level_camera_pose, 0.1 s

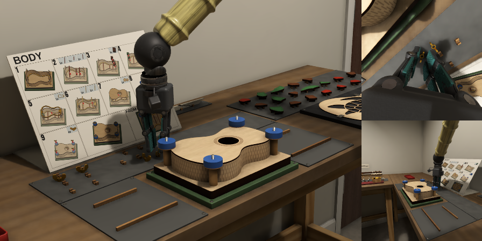R -76 515 1320, 0 100 0, -97 0 25, 19. Base. Camera 1437, -1 33 94, 100 4 0
R481629580500600500403500525019 B500500500

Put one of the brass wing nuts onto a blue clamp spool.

R481631580
